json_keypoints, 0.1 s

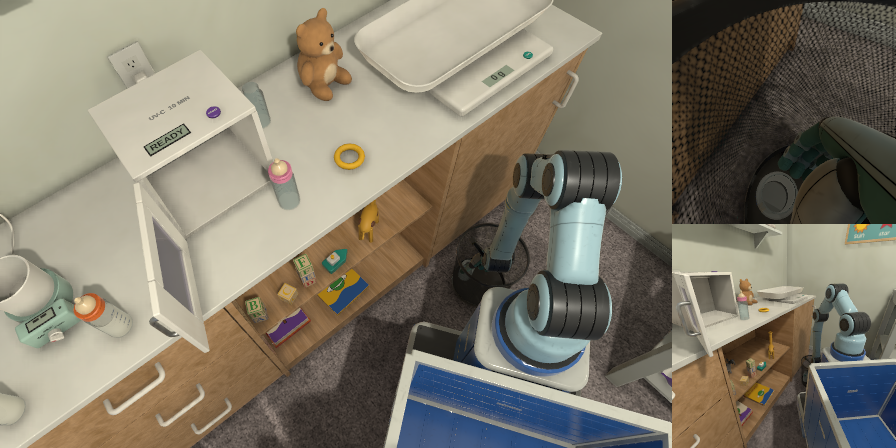R 644 115 105, -13 45 -88, 79 -50 -37, 68, tips 18 12 148, 25 98 149, 4 98 149, -15 99 145, -33 102 130. Camera -146 290 1720, 45 21 -87, 29 -95 -7
{"arm": {"points": [660.0, 61.4, 211.3, 609.5, 137.2, 121.6, 678.6, 93.6, 89.0], "thumb": [17.8, 12.5, 147.5], "index": [25.2, 98.1, 148.9], "middle": [4.4, 98.2, 148.9], "ring": [-14.6, 99.0, 144.7], "little": [-32.8, 101.5, 130.0]}}

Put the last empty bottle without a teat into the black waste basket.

{"arm": {"points": [660.8, 61.2, 256.5, 610.1, 137.0, 166.9, 679.1, 93.6, 134.2], "thumb": [17.9, 12.9, 147.6], "index": [25.1, 97.9, 148.9], "middle": [4.5, 97.8, 148.9], "ring": [-14.6, 99.2, 144.7], "little": [-32.8, 101.6, 130.0]}}
